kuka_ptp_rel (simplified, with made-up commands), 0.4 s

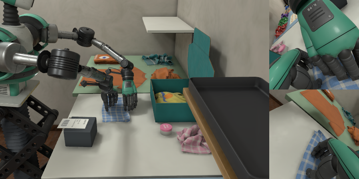R joints 97 24 -118 98 99 -26 -22, 424 60 816, 4 0 -100, 6 100 0, 36, tips 15 21 124, 21 72 125, 4 73 125, -12 73 122, -28 74 109. L joints 85 34 -102 78 119 -46 -61, 523 57 815, 1 -1 -100, -5 100 -1, 36, tips 15 -21 124, 21 -72 125, 4 -73 125, -13 -73 122, -28 -75 109. Torso joints 256. Base. Camera 518 -1116 1418, 4 92 -40, 100 -4 0

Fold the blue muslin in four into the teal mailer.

R: PTP_REL {A1 -0.16, A2 -0.07, A3 0.00, A4 -0.15, A5 -0.03, A6 0.04, A7 -0.08}
R: GRIP(26.0)
R: SET_thumb({thumb_x -0.1, thumb_y 6.0, thumb_z 0.0})
R: SET_index({index_x 0.0, index_y -4.2, index_z -0.1})
R: SET_middle({middle_x 0.0, middle_y -5.1, middle_z 0.0})
R: SET_ring({ring_x 0.0, ring_y -5.0, ring_z 0.0})
R: SET_little({little_x 0.0, little_y -6.2, little_z 0.0})
L: PTP_REL {A1 -0.04, A2 0.03, A3 -0.05, A4 0.13, A5 -0.08, A6 0.12, A7 0.09}
L: GRIP(25.8)
L: SET_thumb({thumb_x -0.8, thumb_y -5.5, thumb_z 0.5})
L: SET_index({index_x 0.0, index_y 6.4, index_z 0.5})
L: SET_middle({middle_x 0.0, middle_y 5.1, middle_z 0.0})
L: SET_ring({ring_x 0.0, ring_y 6.0, ring_z 0.0})
L: SET_little({little_x 0.0, little_y 5.2, little_z 0.0})
